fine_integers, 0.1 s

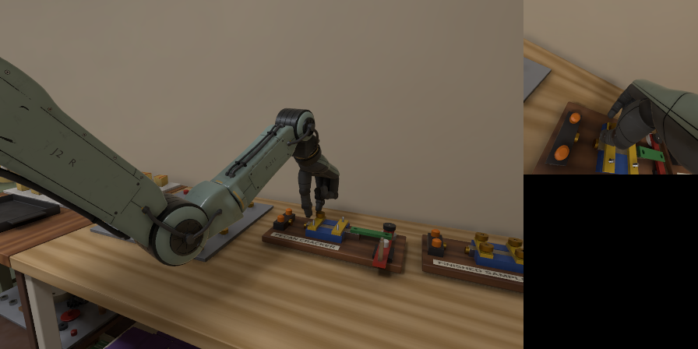R 759 -207 71, 0 0 -100, 96 -27 0, 16, tips 19 31 149, 20 80 150, 8 52 89, -13 48 79. Base. Camera -16 -432 362, 87 43 -24, 44 -90 0
75855,-20671,7068,25011,18957,-28,1640,1871,3096,14896,2032,8046,14996,781,5246,8936,-1336,4831,7926,0,0,0

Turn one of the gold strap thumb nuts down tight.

74067,-23061,7001,25057,18924,-27,1431,2072,3261,14838,1993,8004,14971,796,5238,8956,-1337,4824,7928,20,0,13
